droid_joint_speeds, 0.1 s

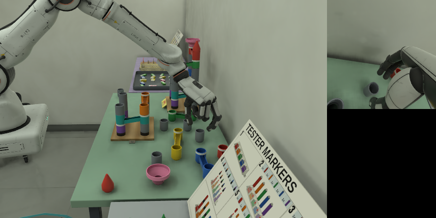R joints 0 40 88 -58 39 70, 778 -75 83, -1 0 -100, 72 -69 0, 63, tips 22 24 177, 33 109 178, 9 109 178, -14 57 94, -31 55 84. Torso joints 528. Base. Camera 360 -988 556, 26 89 -38, 96 -28 0

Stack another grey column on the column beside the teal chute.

[0.00, 0.05, 0.00, -0.05, -0.04, 0.08, 0.55, 0.000, 0.019, 0.000, 0.000, 0.000, 0.000, 0.000, -0.014, 0.000, 0.000, 0.000, 0.000, 0.000, 0.000, 0.000, -0.001, 0.000, 0.000, 0.00]
